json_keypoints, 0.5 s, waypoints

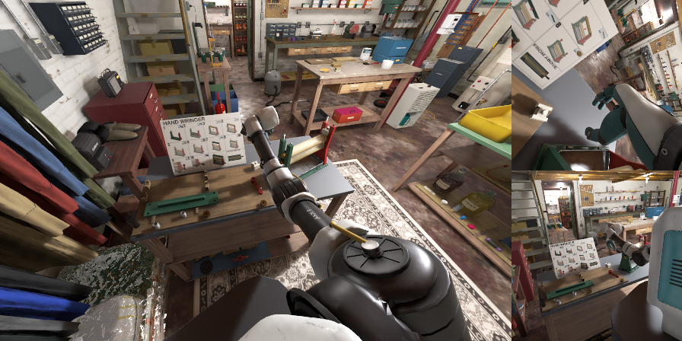R 616 -507 171, -7 -29 -95, 95 -30 2, 46, tips 15 16 124, 24 77 125, 6 78 125, -10 40 66, -21 39 59. Base. Head -35 43. Camera 74 -59 674, 57 -41 -71, -57 -82 1
{"arm": {"points": [624.5, -472.5, 285.7, 584.5, -497.7, 170.6, 647.5, -517.2, 171.9], "thumb": [15.2, 16.5, 124.3], "index": [24.1, 77.3, 125.1], "middle": [6.2, 77.6, 125.5], "ring": [-9.7, 40.0, 66.1], "little": [-21.0, 38.9, 59.4]}, "base": [0.0, 0.0, 0.000], "head": [-0.607, 0.758]}

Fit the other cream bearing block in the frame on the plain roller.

{"arm": {"points": [620.4, -382.6, 183.3, 585.5, -441.4, 79.3, 651.6, -444.1, 79.7], "thumb": [14.5, 16.3, 124.3], "middle": [6.1, 77.5, 125.5], "ring": [-9.8, 40.0, 65.5], "little": [-21.5, 39.0, 58.9]}, "base": [0.1, 0.0, 0.000], "head": [-0.606, 0.759]}
